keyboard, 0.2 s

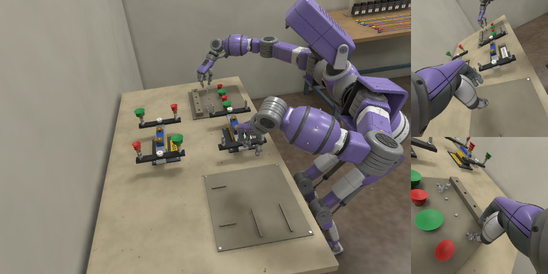R -68 765 1524, -4 100 -4, -78 -6 -62, 16, tips 15 25 124, 15 69 126, 6 44 74, -10 40 66. L 99 629 755, 0 100 -1, 50 0 -87, 42, tips 15 -18 124, 24 -75 126, 6 -75 125, -10 -40 66. Base. Camera 825, -6 60 80, 100 9 0

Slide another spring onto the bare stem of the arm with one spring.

R> f6 w6 x1 L> x1
